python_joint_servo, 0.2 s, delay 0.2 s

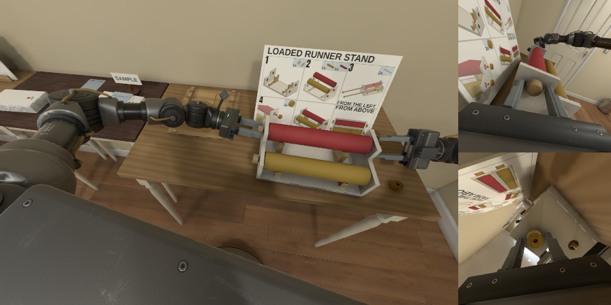R joints 79 49 -103 59 -22 84 -10, 579 -312 95, -13 98 -15, -55 -19 -81, 43. L joints 67 45 -92 102 -4 24 -105, 535 57 95, 11 -98 -14, -98 -14 17, 43. Torso joints 647. Base. Camera 120 22 527, 56 18 -81, 31 -95 0
right.servo_j([1.372, 0.862, -1.795, 1.030, -0.390, 1.472, -0.167])
right.gripper.move(0.043)
left.servo_j([1.176, 0.781, -1.603, 1.777, -0.064, 0.412, -1.839])
left.gripper.move(0.043)
torso.move(0.647)
base.move(0.000, 0.000, 0.000)

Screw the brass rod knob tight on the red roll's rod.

right.servo_j([1.351, 0.885, -1.861, 1.062, 0.023, 1.460, -0.689])
left.servo_j([1.145, 0.780, -1.554, 1.774, -0.102, 0.415, -1.384])
torso.move(0.648)
